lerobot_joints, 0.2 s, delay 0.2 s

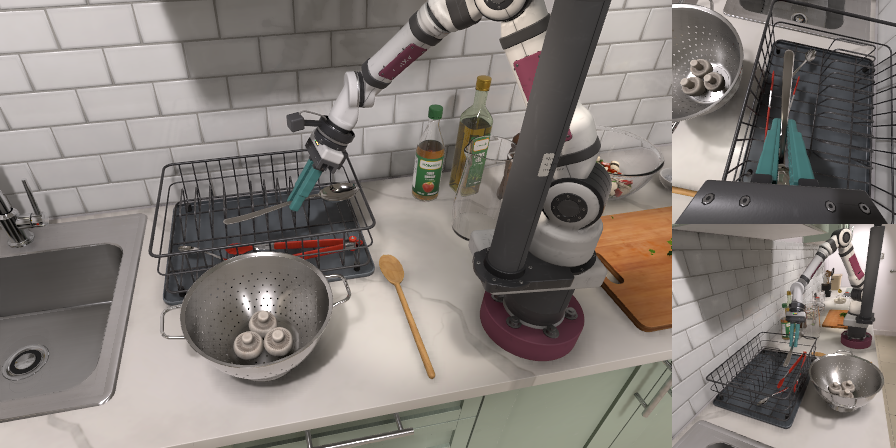R joints -52 25 111 39 36 80, 205 413 1067, -10 51 -86, 98 22 2, 9. Camera -530 392 1600, 78 -6 -63, -9 -100 -1
{"j1.pos": -51.7, "j2.pos": 25.4, "j3.pos": 111.4, "j4.pos": 39.5, "j5.pos": 36.2, "j6.pos": 79.7, "grip.pos": 12}

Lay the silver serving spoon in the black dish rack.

{"j1.pos": -49.8, "j2.pos": 38.5, "j3.pos": 108.6, "j4.pos": 62.4, "j5.pos": 26.1, "j6.pos": 67.3, "grip.pos": 0}
